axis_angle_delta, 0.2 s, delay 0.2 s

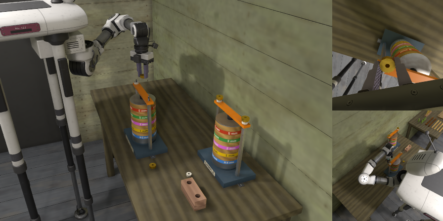R 489 -164 1095, 1 -1 -100, 39 -92 1, 29. Base. Camera -137 -1424 1673, 45 75 -49, 86 -52 0

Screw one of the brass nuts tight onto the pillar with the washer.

position: -3.4 0.9 1.3; rotation: 0.02 0.09 1.00 8.5; gripper: 0.0
base: 0.0 0.0 0.0
